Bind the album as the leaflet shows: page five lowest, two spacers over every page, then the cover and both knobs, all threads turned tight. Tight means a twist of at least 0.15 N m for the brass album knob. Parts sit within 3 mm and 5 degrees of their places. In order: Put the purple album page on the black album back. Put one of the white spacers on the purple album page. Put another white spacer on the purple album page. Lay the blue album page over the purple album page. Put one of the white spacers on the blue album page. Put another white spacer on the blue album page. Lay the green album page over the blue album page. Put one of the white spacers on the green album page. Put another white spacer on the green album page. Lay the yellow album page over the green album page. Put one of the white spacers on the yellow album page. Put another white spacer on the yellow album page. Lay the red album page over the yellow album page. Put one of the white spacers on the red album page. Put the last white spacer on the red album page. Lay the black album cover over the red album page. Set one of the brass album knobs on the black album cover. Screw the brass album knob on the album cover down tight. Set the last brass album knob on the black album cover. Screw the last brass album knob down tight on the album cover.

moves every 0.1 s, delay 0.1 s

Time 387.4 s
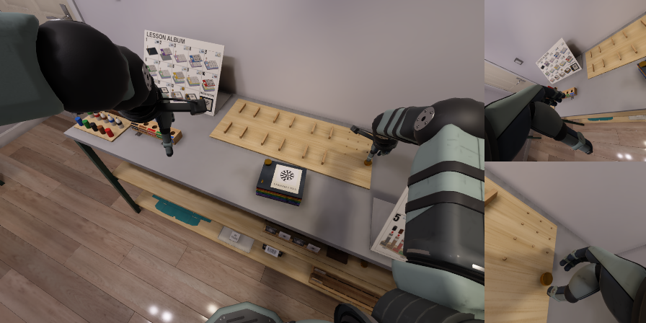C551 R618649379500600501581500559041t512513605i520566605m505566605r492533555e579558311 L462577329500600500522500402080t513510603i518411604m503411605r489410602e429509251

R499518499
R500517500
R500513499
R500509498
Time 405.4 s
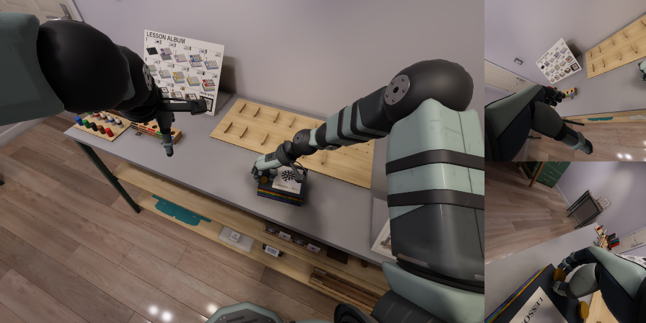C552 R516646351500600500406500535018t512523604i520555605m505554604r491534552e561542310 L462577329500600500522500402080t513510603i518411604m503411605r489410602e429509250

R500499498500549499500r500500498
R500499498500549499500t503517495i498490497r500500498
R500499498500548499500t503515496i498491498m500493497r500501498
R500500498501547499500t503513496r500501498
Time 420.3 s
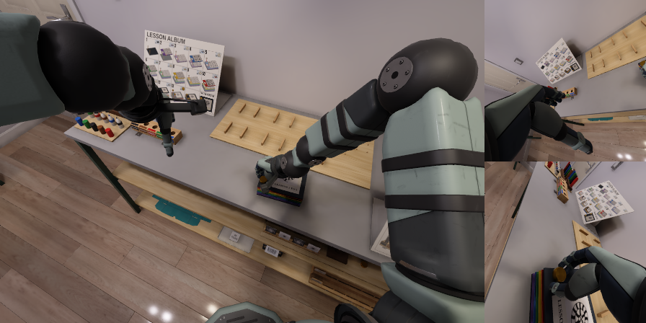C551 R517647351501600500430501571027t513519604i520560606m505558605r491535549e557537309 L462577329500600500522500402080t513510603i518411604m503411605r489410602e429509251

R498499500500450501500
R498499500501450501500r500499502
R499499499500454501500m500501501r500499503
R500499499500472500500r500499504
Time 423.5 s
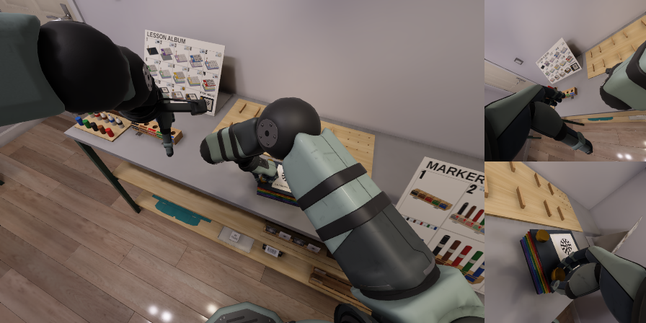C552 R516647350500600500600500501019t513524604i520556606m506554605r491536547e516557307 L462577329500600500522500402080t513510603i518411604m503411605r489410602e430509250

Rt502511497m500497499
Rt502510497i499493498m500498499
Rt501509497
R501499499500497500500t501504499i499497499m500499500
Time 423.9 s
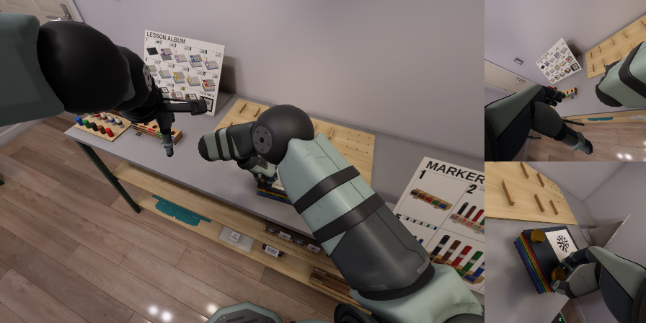C551 R516647350500600500600500498019t513524604i521556606m506554605r491536547e515558307 L462577329500600500522500402080t513510603i518411604m503411605r489410602e430509251

R501499499500494500500t500500501i499500500m500499500
R502499499500482500500t500499500i500501500m500501500
R502499499500465501500
R502499500500454501500i500501500m500501500
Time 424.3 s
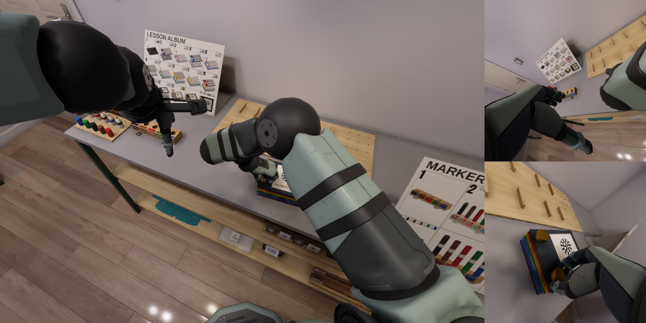C551 R517647350500600500596500527022t513521605i520557606m505555605r491536547e518552307 L462577329500600500522500402080t513510603i518411604m503411605r489410602e430509251

R502499499500451501500t500499500i500502500m500502500
R501499499500452501500t500497500i500504500m500504500e521477498
R501499500500452501500i500503500m500503500
R501500501500451501500i500501500m500502500r500499503
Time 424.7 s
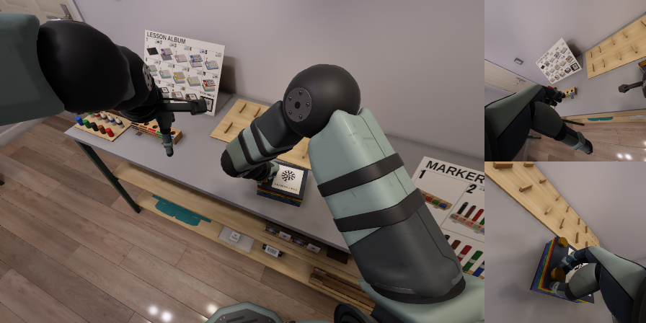C551 R517646351500600500543500590028t513519605i520561606m506559605r491536547e527540306 L462577329500600500522500402080t513510603i518411604m503411605r489410602e430509251

R500500500500451501500m500501500r500498505
R500499500500453501500r500498506
R500499500500454501500
R500499501500455501500r500500503
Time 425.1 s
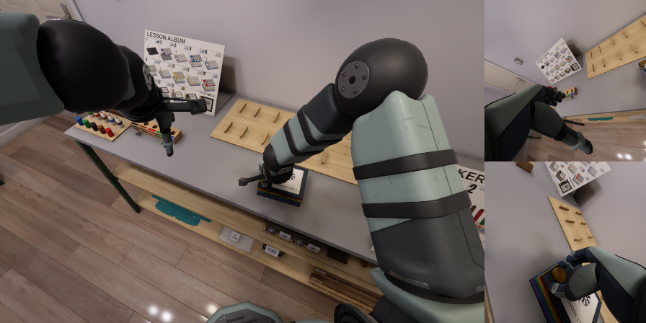C551 R517647351501600499481501598029t513518604i520560606m506559605r491534553e544535307 L462577329500600500522500402080t513510603i518411604m503411605r489410602e430509251

R500499501500454501500
R499499501500452501500
R499499501500451501500r500500501
R498499500500451501500
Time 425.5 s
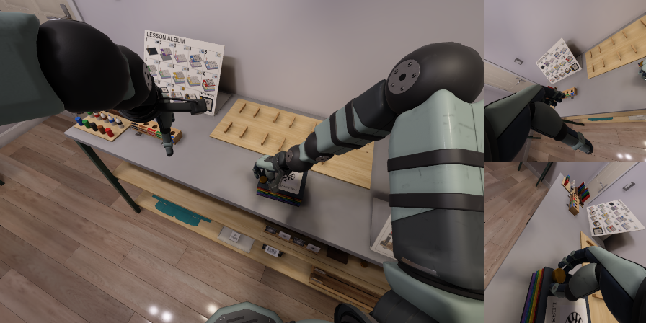C551 R516647351501600500421501562029t513518604i520560606m506559605r491534555e559539309 L462577329500600500522500402080t513510603i518411604m503411605r489410602e429509251

R498499499500451501500
R499499499500458501500
R500499499501477500500
R500499498500494500500
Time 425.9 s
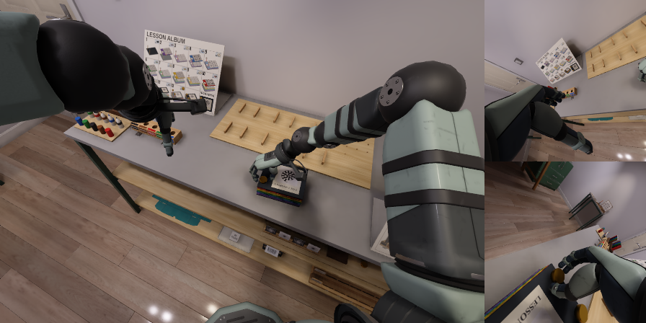C552 R516646351500600500400500509029t513518604i520560606m506559605r491534555e559545312 L462577329500600500522500402080t513510603i518411604m503411605r489410602e429509250

R499499498
hold
Rt500503500i499496500m500498500
R499500499t500505500i499494500m500496500
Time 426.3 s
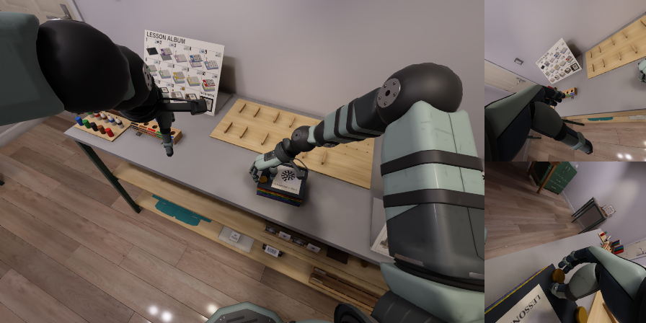C551 R516646352500600500400500509028t513519604i520559606m506559605r491534555e559545312 L462577329500600500522500402080t513510603i518411604m503411605r489410602e429509251

R499500498500501500500m500496500
R499500498t500501500i500499500m499500500
R499500498501502500500t500508498i500497499m500499499r500500499
R499499499501504500500t501515496i499493498m500495498r500500497
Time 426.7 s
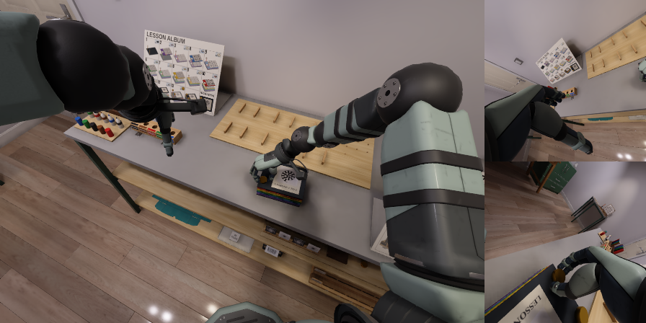C551 R516647351500600500401500511021t512522604i520555605m505556604r491534555e559545312 L462577329500600500522500402080t513510603i518411604m503411605r489410602e429509251

R500499499500512500500t502519494i499491497m500493497
R499499499500529500500r500500498
R500499499500543499500t502518494i499489496m500492497r500500498
R500499498500547499500t503518494i499490497r500500498
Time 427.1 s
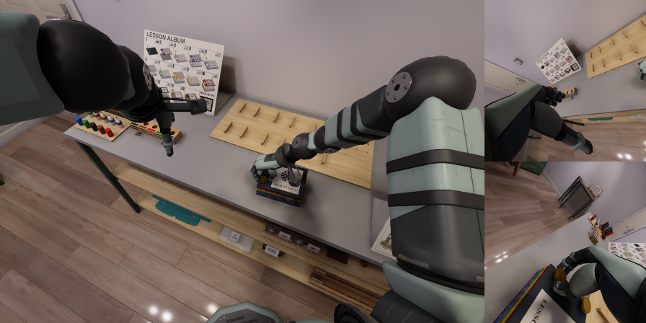C551 R516647351500600500413500549018t512524604i520554605m505555604r491534552e559541310 L462577329500600500522500402080t513510603i518411604m503411605r489410602e429509250

R501499498500547499500r500500498
R501499498500547499500i498490497r500501498
R501499498500547499500e465494497
R501499498501546499500r500501498
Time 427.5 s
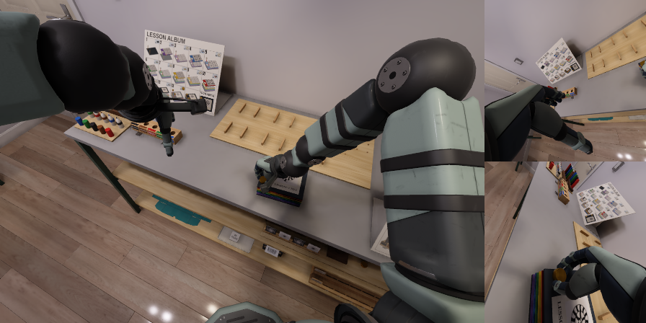C551 R516647351500600499466501594018t512524604i521555605m506555604r491535549e549536308 L462577329500600500522500402080t513510603i518411604m503411605r489410602e430509251

R501500498501547499500
R501499499500548499500
R501499499500549499500t504518495i498489497r500501498
R501499499501549499500
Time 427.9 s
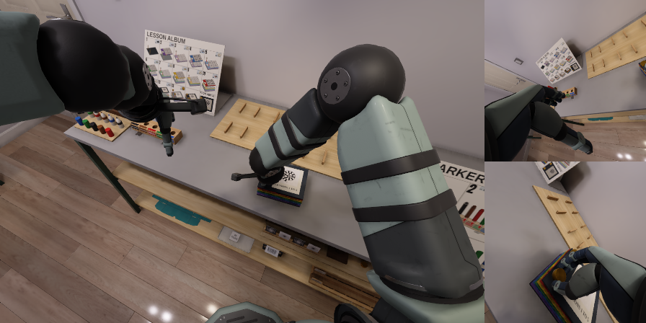C551 R517647351500600500537500593018t512524604i521555605m506555604r491536548e530539306 L462577329500600500522500402080t513510603i518411604m503411605r489410602e430509251

R501499499501549499500t504515496i498491497m499493498
R501499498500549499500t504512497i498492498m499495499
R501499498500548499500t504511497i498493498m499496499
R500499498501547499500t503510497i498493498m500497499
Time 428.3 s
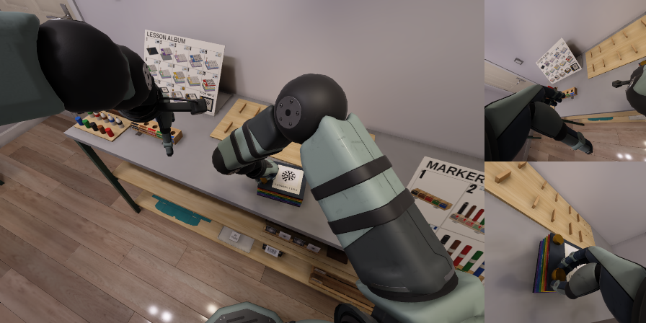C551 R517647350500600500590500543019t514523604i520555605m505554605r491536546e520549307 L462577329500600500522500402080t513510603i518411604m503411605r489410602e430509251

R500499498501541500500t502509498i498494498m500498499
R500499498500524500500t501508498
Rt501510498i499492498m500497499
Rt501512497i499491498m500495499
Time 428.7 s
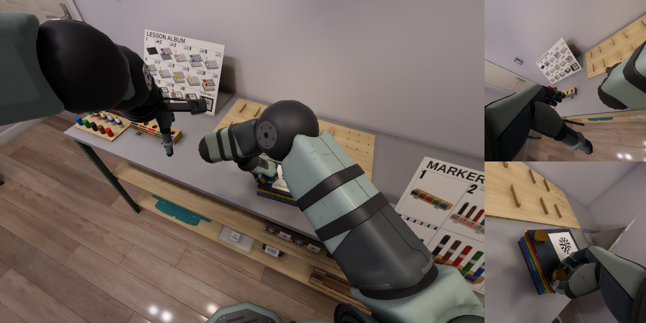C552 R516647350501600500600499505019t514523605i520556605m505555605r491536546e516557307 L462577329500600500522500402080t513510603i518411604m503411605r489410602e430509250

Rt501513496m500495498
hold
Rt501509498i499493498m500497499
R501499499500497500500t500503500i500498500m500499500
R501499499500490501500t500499500i500501500m500500501
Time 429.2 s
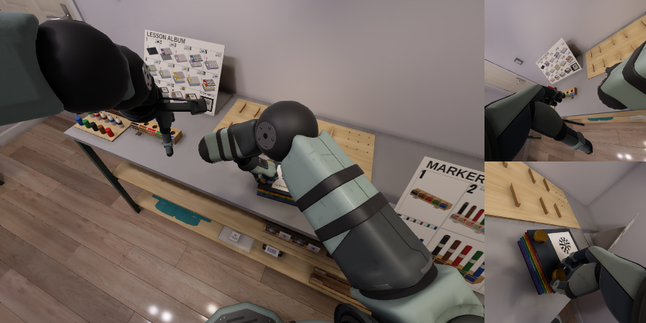C551 R516647350501600500600499506019t514523604i520556606m505555605r491536546e516556308 L462577329500600500522500402080t513510603i518411604m503411605r489410602e430509250

R501499499500474501500m500501500
R502500500500459500500t500499500i500501500
R501500500500452501500i500501500m500501500
R501499499500451501500t500498500i500503500m500503500
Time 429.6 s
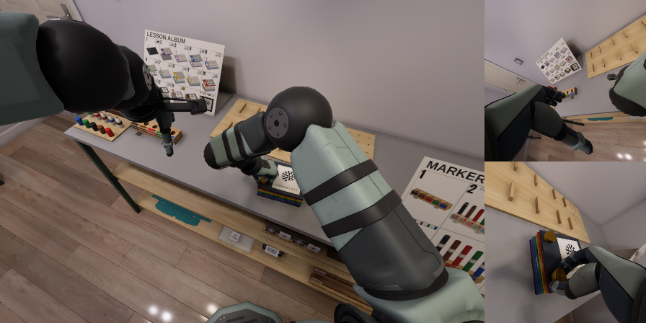C551 R517647350501600500586500550023t514521605i520557606m505556605r491536546e522546307 L462577329500600500522500402080t513510603i518411604m503411605r489410602e430509251

R501499499500451501500t500497500m500503500
R501500500500451501500
R501500500500452501500t499499500r500499504
R501499500500453501500m500501500r501497505
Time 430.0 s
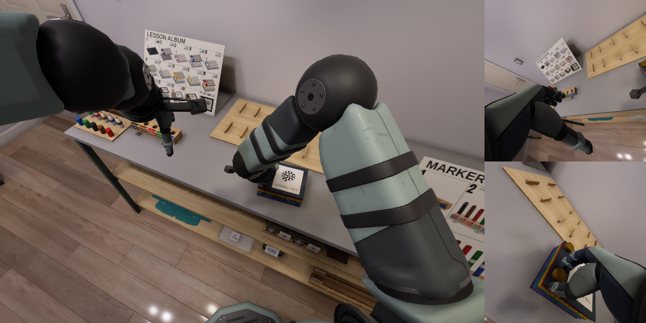C551 R517647350500600500528500596028t514519605i520560606m505559605r491536547e533537306 L462577329500600500522500402080t513510603i518411604m503411605r489410602e430509251

R500499501500453501500r500498506
R499499501500454501500r500499505
R500499501500454501500i500500499
R499498501500452501500r500500502
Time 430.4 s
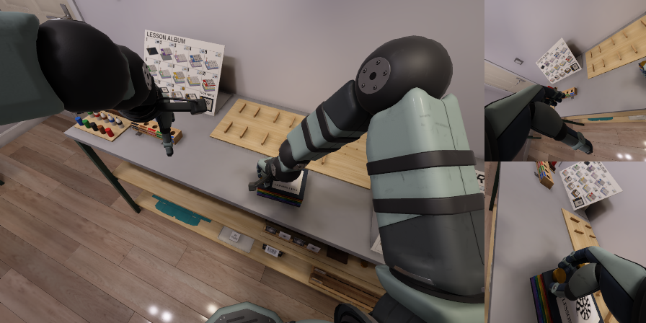C551 R516647351501600500459501591029t513518605i520560606m505560605r491534554e553536308 L462577329500600500522500402080t513510603i518411604m503411605r489410602e429509251

R499499500500450501500
R499499500500449501500r500500501
R498499500500449501500
R498500499500451501500
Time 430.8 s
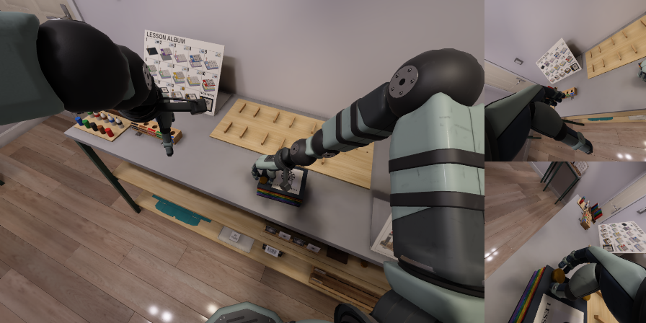C551 R516647351500600500408500538029t513518605i520560605m505560605r491534555e559543311 L462577329500600500522500402080t513510603i518411604m503411605r489410602e429509251

R499500499500465500500
R500499498500485500500
hold
hold
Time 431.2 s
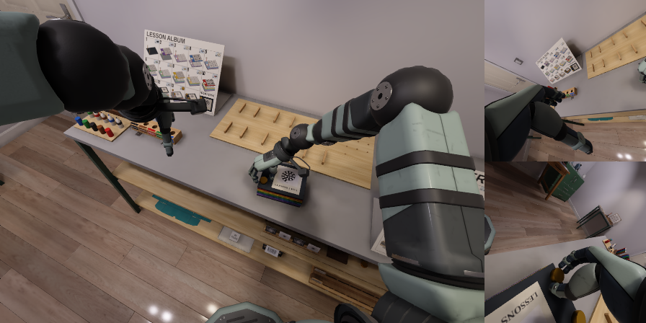C552 R516647351500600500400500497029t513518605i520560605m505560605r491534555e558547313 L462577329500600500522500402080t513510603i518411604m503411605r489410602e430509250

R500499499
hold
Rt499504499i500499500m500498500
R500500499500501500500t499506499i500496500m500495500
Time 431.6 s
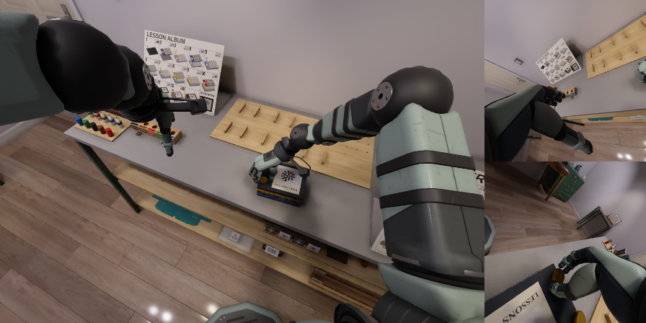C551 R516647351500600500400500497029t513519605i520560605m505560605r491534555e558547313 L462577329500600500522500402080t513510603i518411604m503411605r489410602e429509251

R500500498t500505500
R500500498501501500500t500499500i500496500
R499500499501502500500t501502499i499500500
R499500499500503500500t501510497i499497499m500497498r500500498
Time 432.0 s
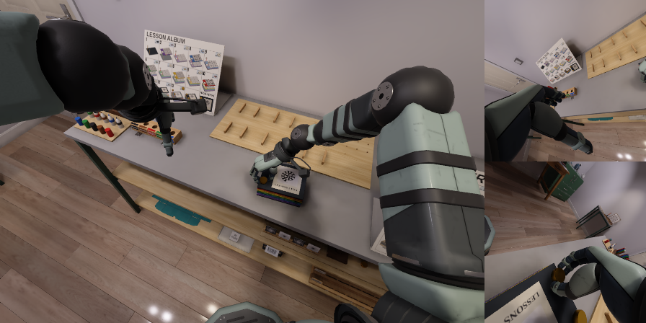C551 R516647351500600500400500500022t512521604i520556605m505555605r491534555e558547313 L462577329500600500522500402080t513510603i518411604m503411605r489410602e429509251

R500499499500510500500t501514497i499496499m500496498
R500499499500528500500t501508498i500498499m500498499r500500497e508489494
R499499498500544499500t501509498i499496499m500498499
R499498497500549499500t502511497i499495499m500497499r500500498
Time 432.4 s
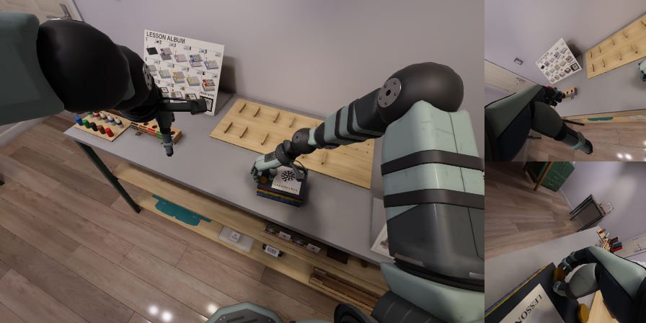C552 R516647351500600500404500529019t511524604i520556605m505554604r491534553e560542310 L462577329500600500522500402080t513510603i518411604m503411605r489410602e429509250

R499499497500550499500t504512497i499494499m500496499r500500498
R499499498500549499500t504514496i499492498m500495498r500500498
R499499498500548499500t505516495i499491497m500494497r500500498
R499499498501547499500m500494498r500501498
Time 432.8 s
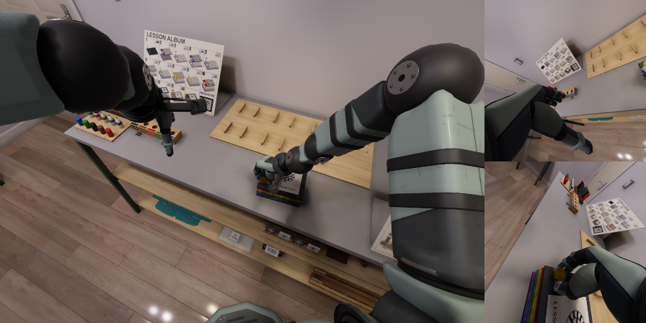C551 R517647351500600499450501587017t511525604i520556605m505553604r491534550e551536308 L462577329500600500522500402080t513510603i518411604m503411605r489410602e429509251

R499499498501546499500t505517494i499490497m500493498r500501498
R499499498501548499500r500501498
R499499499501550499500
R499499499501551499500
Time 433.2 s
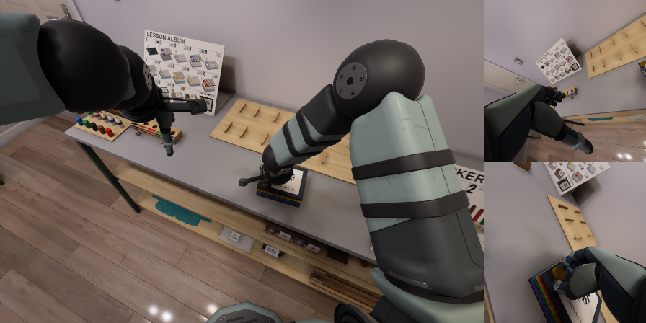C551 R517647350500600500519500598016t512525603i521556605m505551604r491535548e532538306 L462577329500600500522500402080t513510603i518411604m503411605r489410602e430509251

R499499499500551499500t504517495i498489497m500495498r500501499
R499499499500551499500
R500499499501551499500t503514496i498490498m500497499
R500499499501549499500t503510498i498493499m500499500r500501500
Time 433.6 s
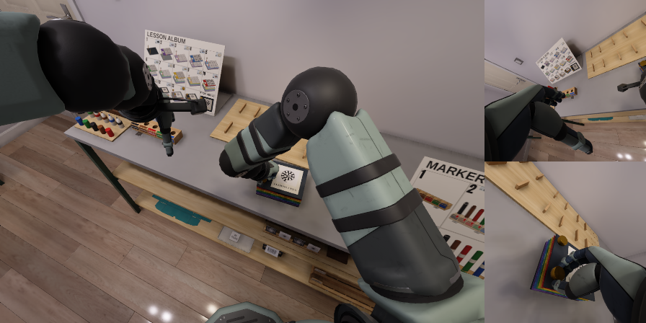C551 R517647350500600500582500557016t512525604i521556605m505551604r491536547e520548307 L462577329500600500522500402080t513510603i518411604m503411605r489410602e430509251

R500499498500545499500t503508498i498495499
R500499498500528500500t503507498m499500500
R500499498500510500500t503506499i499496499m500501500
R501499498t502505499i499495498r500499501
